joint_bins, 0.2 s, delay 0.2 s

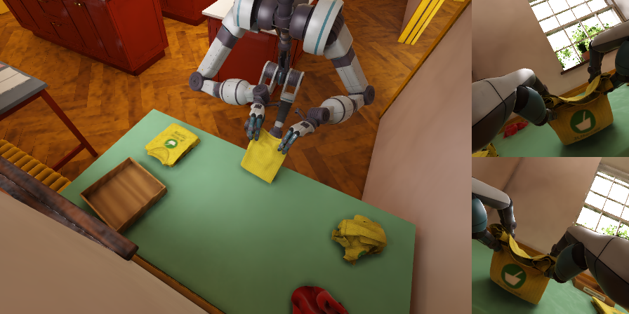R joints 52 27 -75 130 -43 -76 76, 562 110 148, 72 23 -65, 66 6 75, 0, tips 21 43 154, 32 64 155, 6 63 154. L joints -2 38 3 137 4 -24 39, 564 256 149, 71 -24 -66, -66 7 -75, 5, tips 22 -43 154, 30 -70 155, 5 -66 155. Torso joints 486. Base. Camera 1232 350 974, -51 -26 -82, -48 88 2

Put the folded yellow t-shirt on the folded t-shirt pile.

140 123 144 129 166 115 116 0 128 128 128 128 128 128 128 128 128 159 146 117 129 154 94 135 0 128 128 128 128 128 128 128 128 128 128 128 128 128
